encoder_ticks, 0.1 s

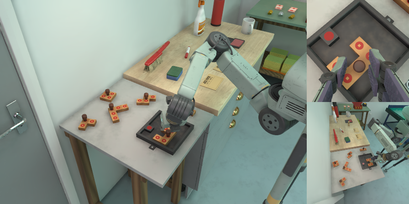R joints 9 115 -85 124 -83 106 146, 544 255 66, 43 -28 -86, -54 -84 0, 34. Torso joints 618. Base. Camera 40 833 830, 55 -54 -64, -70 -71 0
2150,3356,1083,3455,1100,3259,3705,34,618,0,0,2048

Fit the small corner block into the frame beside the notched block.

2157,3366,1100,3418,1079,3258,3612,39,618,0,0,2048
